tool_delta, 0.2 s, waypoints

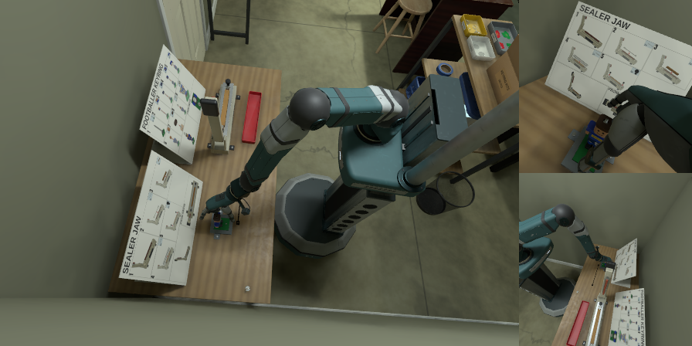R -82 1066 277, -2 93 -37, -100 0 6, 72, tips 16 -13 123, 16 106 124, 6 44 75. Base. Camera 1987, 7 91 40, 100 -7 0

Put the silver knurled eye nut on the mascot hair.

R503500492500500500497t500504501i500496501m500500500 B500500500
